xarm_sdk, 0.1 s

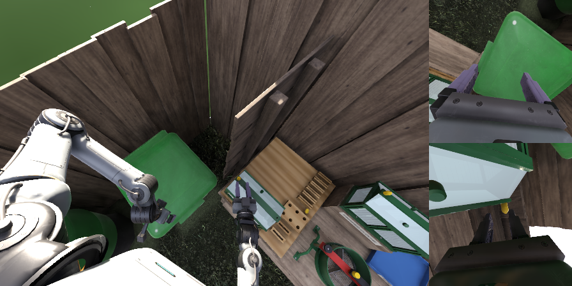R 378 -27 240, 84 42 -35, -44 90 3, 36. L 110 231 235, 0 0 -100, 0 100 0, 94. Base. Camera 211 28 1019, 35 19 -92, 48 -88 0
right.set_servo_cartesian([378.4, -27.0, 240.1, 175.5, 69.7, -158.3])
right.set_gripper_position(324)
left.set_servo_cartesian([109.7, 230.6, 234.7, -180.0, -0.1, -180.0])
left.set_gripper_position(850)
base.move(0.0, 0.0, 0.0)

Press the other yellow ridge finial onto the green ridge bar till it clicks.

right.set_servo_cartesian([379.3, -76.4, 246.7, 168.0, 66.0, -167.8])
right.set_gripper_position(288)
left.set_servo_cartesian([110.1, 230.1, 234.8, -180.0, 0.0, -180.0])
base.move(0.2, 0.0, 0.0)
